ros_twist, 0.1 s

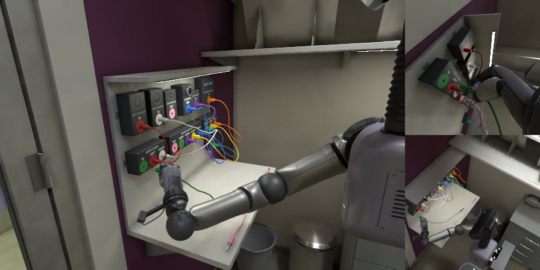R 605 -3 218, 76 -61 -22, 0 -34 94, 3, tips 14 29 105, 14 50 106, 5 38 54, -8 35 48. Base. Camera 192 539 534, 43 -85 -30, -90 -44 -4

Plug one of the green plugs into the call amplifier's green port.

twist: {linear: {x: 0.029, y: 0.003, z: -0.001}, angular: {x: -0.01, y: 0.09, z: -0.13}}
gripper: {position: 0.000}
thumb: {thumb_x: 0.000, thumb_y: 0.000, thumb_z: 0.000}
index: {index_x: 0.000, index_y: 0.000, index_z: 0.000}
middle: {middle_x: 0.000, middle_y: 0.000, middle_z: 0.000}
ring: {ring_x: 0.000, ring_y: 0.000, ring_z: 0.000}
cmd_vel: {linear: {x: 0.000, y: 0.000}, angular: {z: 0.00}}
